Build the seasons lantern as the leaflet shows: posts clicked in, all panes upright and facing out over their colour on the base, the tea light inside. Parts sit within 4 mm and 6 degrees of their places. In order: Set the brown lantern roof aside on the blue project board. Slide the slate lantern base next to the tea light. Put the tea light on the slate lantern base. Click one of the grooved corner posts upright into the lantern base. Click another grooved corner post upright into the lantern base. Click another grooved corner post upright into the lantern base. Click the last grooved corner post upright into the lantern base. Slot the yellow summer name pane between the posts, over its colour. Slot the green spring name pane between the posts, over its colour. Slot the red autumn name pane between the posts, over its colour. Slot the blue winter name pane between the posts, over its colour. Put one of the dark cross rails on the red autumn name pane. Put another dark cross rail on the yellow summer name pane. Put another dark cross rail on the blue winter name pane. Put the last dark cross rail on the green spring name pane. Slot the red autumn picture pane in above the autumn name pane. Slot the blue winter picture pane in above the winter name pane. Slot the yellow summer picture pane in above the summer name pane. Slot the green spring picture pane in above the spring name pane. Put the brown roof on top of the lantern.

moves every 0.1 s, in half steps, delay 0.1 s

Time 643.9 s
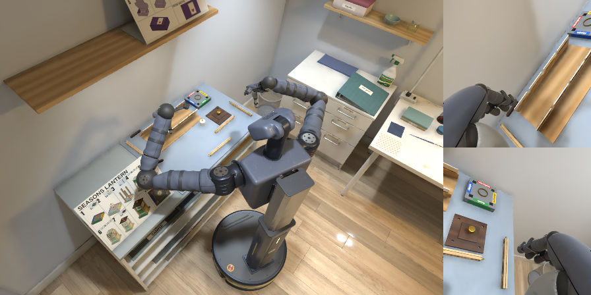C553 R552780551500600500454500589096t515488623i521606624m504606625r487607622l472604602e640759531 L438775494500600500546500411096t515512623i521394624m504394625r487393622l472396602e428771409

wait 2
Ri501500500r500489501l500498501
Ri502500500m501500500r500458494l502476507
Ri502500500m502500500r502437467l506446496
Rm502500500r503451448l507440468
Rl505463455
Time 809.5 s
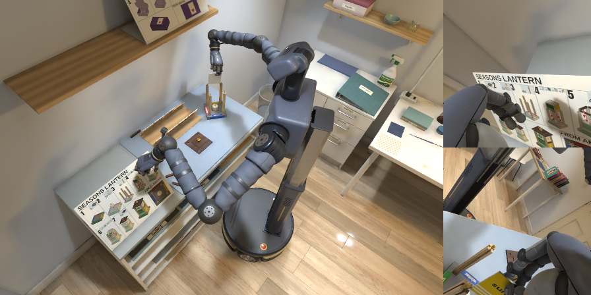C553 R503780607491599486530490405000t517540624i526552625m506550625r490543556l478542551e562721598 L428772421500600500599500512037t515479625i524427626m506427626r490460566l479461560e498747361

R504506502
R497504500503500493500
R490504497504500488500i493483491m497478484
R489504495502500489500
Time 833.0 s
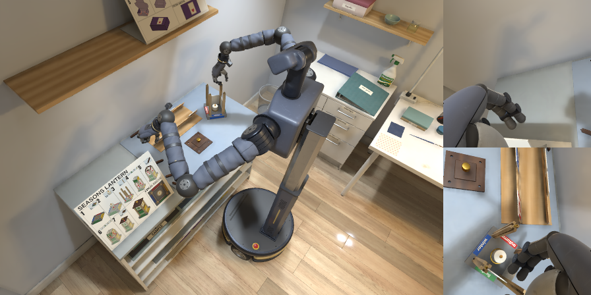C553 R512784594542590512413544477024t515527625i523567625m506566625r490540566l478539560e588707599 L423772464500600500599500486037t515479625i524427626m506427626r490460566l479461560e475747388

hold
B500500497
B500500491
B500500484
B500500477
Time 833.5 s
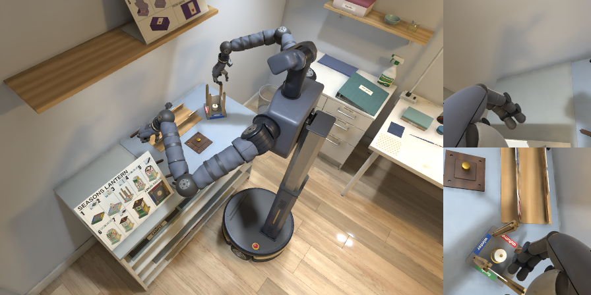C553 R513784594542590511413544477024t515527625i523567625m506566625r490540566l478539560e589707599 L423772466500600500599500485037t515479625i524427626m506427626r490460566l479461560e475747389

B500500470
R503500502 L502500504 B500500464
B500500459
B500500453
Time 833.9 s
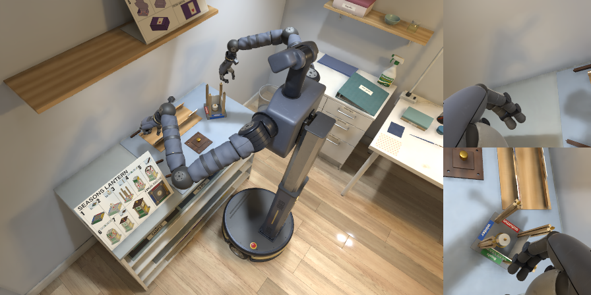C553 R525784600543590508411544485024t515527625i523567625m506566625r490540566l478539560e601707598 L424772480500600500597500477037t515479625i524427626m506427626r490460566l479461560e469747399

B500500448
B500500442
L502498501 B500500438
B500500433
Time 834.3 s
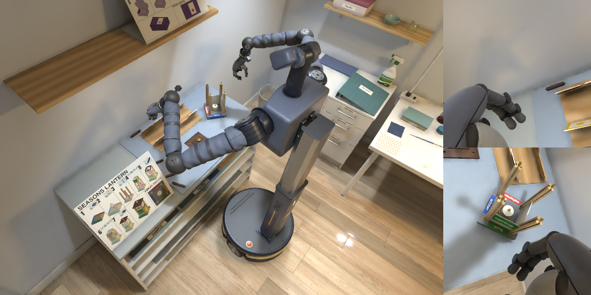C553 R547784608544590501410544498024t515527625i523567625m506566625r490540566l478539560e622707595 L428773504500600500593500462037t515479625i524427626m506427626r490460566l479461560e461747418

R503500499 B500500429
R503500499 L502500501 B500500425
B500500422
R502500500 B500500420
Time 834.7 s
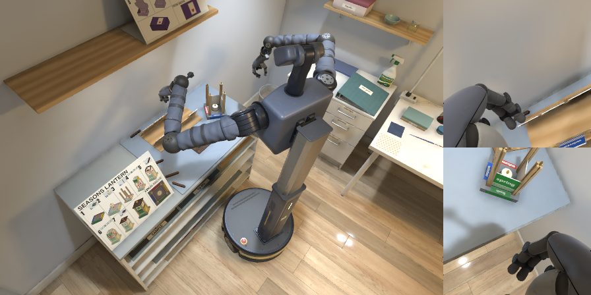C553 R578784613543590492412544517024t515527625i523567625m506566625r490540566l478539560e649707585 L441772537500600500583500444037t515479625i524427626m506427626r490460566l479461560e454747445

B500500417
B500500415
B500500414
B500500414
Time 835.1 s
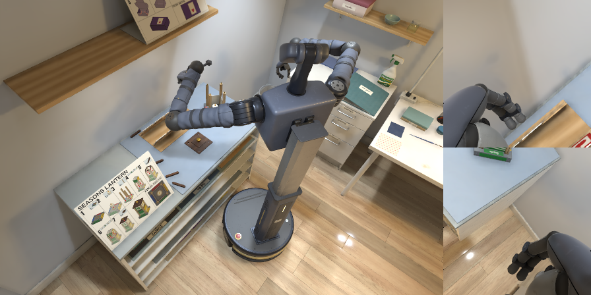C553 R616784611540590482419544538024t515527625i523567625m506566625r490540566l478539560e677707566 L464772571500600500566500425037t515479625i524427626m506427626r490460566l479461560e455747478

B500500413
L500498500 B500500413
B500500414
B500500415
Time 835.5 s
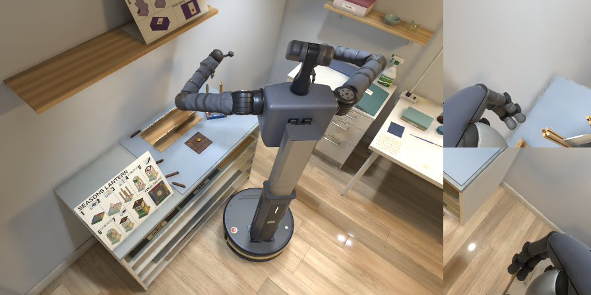C553 R653784599534590472431544558024t515527625i523567625m506566625r490540566l478539560e701707540 L496772599500600500545500411037t515479625i524427626m506427626r490460566l479461560e463747512

B500500417
L499500498 B500500420
B500500423
B500500426
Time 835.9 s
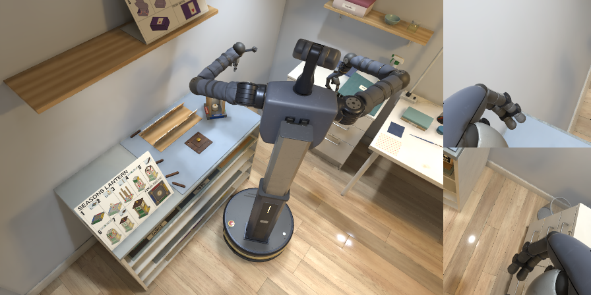C553 R685784579526590465447544573024t515527625i523567625m506566625r490540566l478539560e717707510 L532772617500600500522500402037t515479625i524427626m506427626r490460566l479461560e480747541

B500500429
B500500434
L499500498 B500500438
B500500444
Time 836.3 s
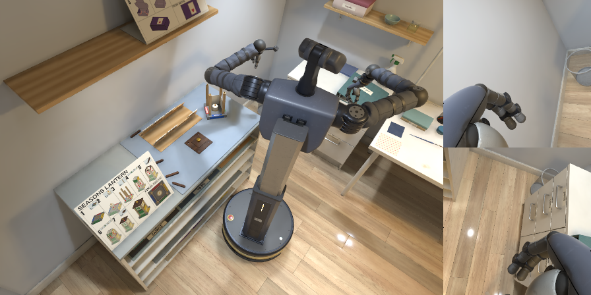C553 R706784559519590460462544581024t515527625i523567625m506566625r490540566l478539560e724707481 L563772625500600500503500400037t515479625i524427626m506427626r490460566l479461560e499747562

B500500449
L497500500 B500500454
R499498502 B500500459
B500500466
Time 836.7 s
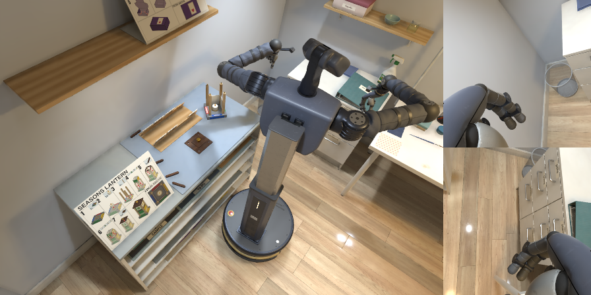C553 R721784536511590458477544587024t515527625i523567625m506566625r490540566l478539560e725707460 L592772626500600500485500401037t515479625i524427626m506427626r490460566l479461560e515747575

R499500502 B500500473
L497500500 B500500479
R496500502 B500500485
L497500501 B500500492
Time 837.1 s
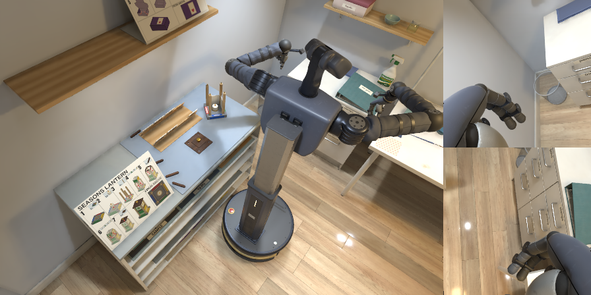C553 R727784524508590457485544589024t515527625i523567625m506566625r490540566l478539560e725707448 L606772625500600500477500403037t515479625i524427626m506427626r490460566l479461560e525747580

L497500501 B497500497
B488500500
R498498499 B474500500
B459500500
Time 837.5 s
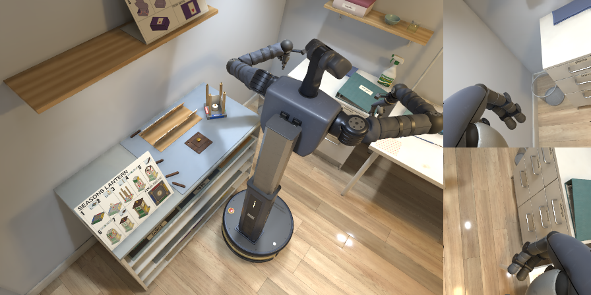C553 R727785522507590456486544589024t515527625i523567625m506566625r490540566l478539560e723707445 L608773625500600500475500403037t515479625i524427626m506427626r490460566l479461560e526747580

R491492489501500498500 B448500500
R490492486 B442500500
B439500500
B440500500
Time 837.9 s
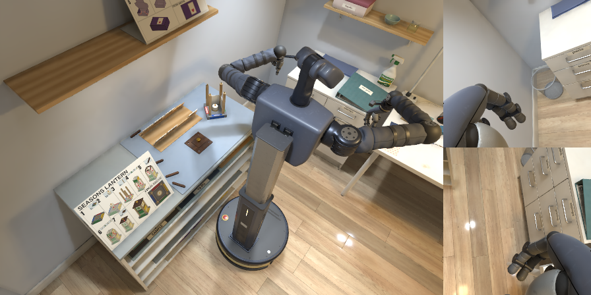C553 R714784505507590456486544589024t515527625i523567625m506566625r490540566l478539560e711707429 L594773608500600500475500403037t515479625i524427626m506427626r490460566l479461560e513747564

B446500500
L506504506 B456500500
B468500500
B482500500
